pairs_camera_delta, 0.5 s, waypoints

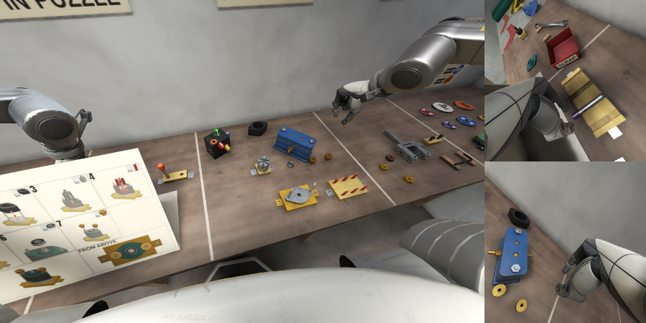R 336 -152 557, 14 57 81, -29 -75 59, 13, tips 15 30 134, 17 72 135, 7 47 80, -11 43 71. L -414 68 502, 39 57 72, 90 -42 -15, 12, tips 15 -31 134, 17 -71 136, 7 -47 80, -11 -43 71. Base. Head -9 52. Camera 1365, 0 -61 -79

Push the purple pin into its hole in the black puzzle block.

R: position x=+0 y=+0 z=+0 grip=-1 thumb thumb_x=+0 thumb_y=+0 thumb_z=+0 index index_x=+0 index_y=+0 index_z=+0 middle middle_x=+0 middle_y=+0 middle_z=+0 ring ring_x=+0 ring_y=+0 ring_z=+0 | L: position x=+0 y=+28 z=+36 grip=-1 thumb thumb_x=+0 thumb_y=+0 thumb_z=+0 index index_x=+0 index_y=+0 index_z=+0 middle middle_x=+0 middle_y=+0 middle_z=+0 ring ring_x=+0 ring_y=+0 ring_z=-1 | base forward=+0 left=+0 turn_left=+0.0 | head pan=+0.0 tilt=-0.2
